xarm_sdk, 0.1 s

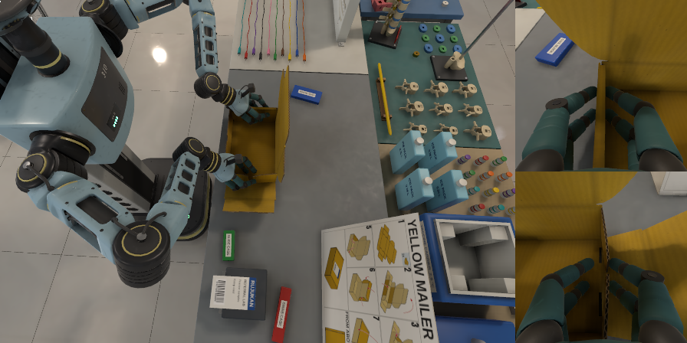R 470 -126 35, 69 -2 -72, -3 -100 -1, 19, tips 19 -17 131, 19 18 131, -19 17 131, -19 -26 131. L 518 111 44, 77 -1 -64, -2 -100 0, 7, tips 19 12 132, 19 -12 132, -19 -12 132, -19 11 132. Base. Camera 505 -448 825, -1 40 -92, 100 0 -1
right.set_servo_cartesian([470.5, -126.3, 35.5, -179.4, -44.0, -2.4])
right.set_gripper_position(143)
right.move_thumb(18.9, -16.9, 130.8)
right.move_index(18.6, 18.1, 130.9)
right.move_middle(-18.6, 16.6, 130.7)
right.move_ring(-18.6, -25.8, 131.1)
left.set_servo_cartesian([517.7, 110.6, 43.9, 180.0, -50.0, -0.9])
left.set_gripper_position(56)
left.move_thumb(18.9, 11.7, 131.9)
left.move_index(18.6, -11.8, 131.9)
left.move_middle(-18.6, -12.0, 131.6)
left.move_ring(-18.6, 11.2, 131.7)
base.move(0.0, 0.0, 0.0)

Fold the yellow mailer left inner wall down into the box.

right.set_servo_cartesian([471.1, -127.2, 35.7, -179.7, -44.1, -2.2])
right.set_gripper_position(156)
right.move_thumb(19.0, -20.9, 130.8)
right.move_index(18.6, 21.1, 130.9)
right.move_middle(-18.6, 21.3, 130.7)
right.move_ring(-18.6, -30.2, 131.6)
left.set_servo_cartesian([518.1, 110.7, 43.1, 179.9, -50.0, -0.9])
left.set_gripper_position(0)
left.move_thumb(18.9, -0.5, 125.8)
left.move_index(18.6, 6.5, 122.3)
left.move_middle(-18.6, 5.1, 123.0)
left.move_ring(-18.6, -4.4, 123.1)
base.move(-0.1, -0.2, 0.0)
